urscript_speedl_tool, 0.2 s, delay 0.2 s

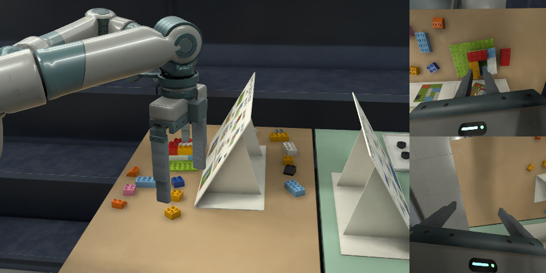R -52 473 882, 0 100 0, 44 0 90, 128. L -77 699 1594, 0 100 0, 2 0 100, 30. Base. Camera 1604, -1 40 91, 100 2 0

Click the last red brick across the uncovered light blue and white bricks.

speedl(in_tool([0.000, 0.000, 0.000, 0.00, 0.00, 0.00]), a=5) # right
rq_move(0) # right
speedl(in_tool([0.033, 0.167, 0.065, 0.01, 0.00, 0.11]), a=5) # left
rq_move(195) # left
set_base([0.000, 0.000, 0.00])
